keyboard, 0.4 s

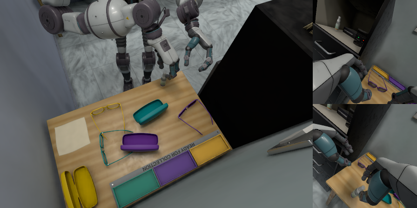R 81 618 469, 0 100 0, 63 0 -78, 35, tips 22 30 153, 33 85 154, 9 85 154. L 213 607 495, -31 53 -79, -93 -1 36, 49, tips 21 -23 153, 34 -93 154, 9 -93 154. Base. Camera 743, 6 90 43, 100 -6 0

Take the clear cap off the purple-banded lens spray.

R> d1 f16 x10 thumb 0 3 0 index 0 -4 0 middle 0 -5 0
